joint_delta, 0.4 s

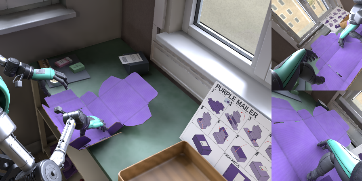R joints 25 33 -55 100 14 -53 35, 449 -66 14, 2 0 -100, 92 40 2, 96, tips 15 -12 122, 21 106 124, 5 115 125, -12 107 122, -28 105 102. L joints 21 72 -62 131 -21 -39 82, 404 161 127, 39 -13 -91, -85 33 -41, 70, tips 15 -4 125, 21 -89 126, 4 -89 125, -12 -90 122, -27 -92 108. Torso joints 291. Base. Camera -32 -1058 1141, 45 64 -62, 83 -55 5

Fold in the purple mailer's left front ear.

R505494495480514500492496t502503501i500499500m500494501r500500500l500500500 L315499492527150349738501t500500500i500500500m500500500r500501500l500500500 B500500500
